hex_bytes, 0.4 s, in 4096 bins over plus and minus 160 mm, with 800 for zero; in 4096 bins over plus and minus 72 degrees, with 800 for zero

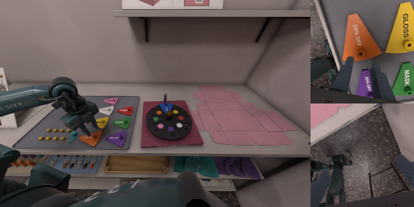R 471 249 118, 0 100 0, 96 0 -27, 110. L -279 381 275, 1 100 0, 42 0 91, 30. Base. Head 16 40. Camera 1301, 0 64 77, 100 0 0

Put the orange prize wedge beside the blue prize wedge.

8008008008008008000008197E083180180B814BB4800800800800800
